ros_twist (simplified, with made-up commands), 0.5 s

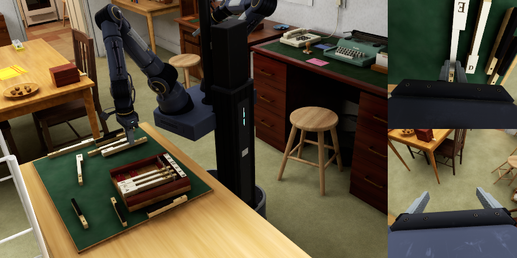R 297 -308 247, 80 14 -59, 24 -97 9, 110. L -20 481 40, 0 0 -100, 97 -26 0, 12. Base. Camera -1220 1289 844, 63 -61 -48, -73 -68 -9

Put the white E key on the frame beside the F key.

right_twist: {linear: {x: 0.001, y: -0.001, z: 0.000}, angular: {x: 0.00, y: 0.00, z: 0.00}}
right_gripper: {position: 0.110}
left_twist: {linear: {x: -0.075, y: 0.032, z: 0.131}, angular: {x: -0.01, y: 0.01, z: -0.03}}
left_gripper: {position: 0.000}
cmd_vel: {linear: {x: 0.000, y: 0.000}, angular: {z: 0.000}}
